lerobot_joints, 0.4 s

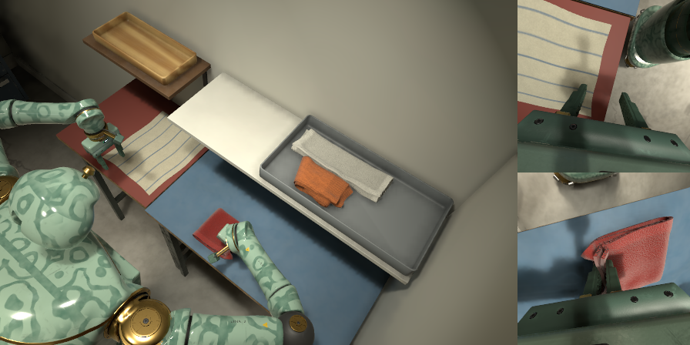R joints 91 57 -99 123 -127 73 -131, 442 -184 803, 12 25 -96, 0 97 26, 9. L joints 97 76 -88 125 -117 97 -72, 409 306 881, -2 -15 -99, -100 2 1, 60. Torso joints 235. Base. Camera 96 -479 1960, 45 29 -84, 60 -80 5
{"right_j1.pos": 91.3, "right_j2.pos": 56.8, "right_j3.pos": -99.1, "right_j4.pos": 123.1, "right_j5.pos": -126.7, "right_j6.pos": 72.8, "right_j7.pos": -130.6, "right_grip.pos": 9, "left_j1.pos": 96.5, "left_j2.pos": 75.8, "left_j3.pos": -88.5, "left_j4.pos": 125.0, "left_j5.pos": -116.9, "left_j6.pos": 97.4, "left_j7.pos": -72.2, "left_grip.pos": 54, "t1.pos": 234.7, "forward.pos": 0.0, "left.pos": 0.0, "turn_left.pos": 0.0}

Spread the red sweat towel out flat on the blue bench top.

{"right_j1.pos": 92.8, "right_j2.pos": 56.7, "right_j3.pos": -98.4, "right_j4.pos": 124.2, "right_j5.pos": -125.9, "right_j6.pos": 74.6, "right_j7.pos": -130.4, "right_grip.pos": 5, "left_j1.pos": 96.5, "left_j2.pos": 75.9, "left_j3.pos": -88.5, "left_j4.pos": 125.1, "left_j5.pos": -116.9, "left_j6.pos": 97.4, "left_j7.pos": -72.2, "left_grip.pos": 54, "t1.pos": 234.5, "forward.pos": 0.1, "left.pos": 0.0, "turn_left.pos": 0.0}
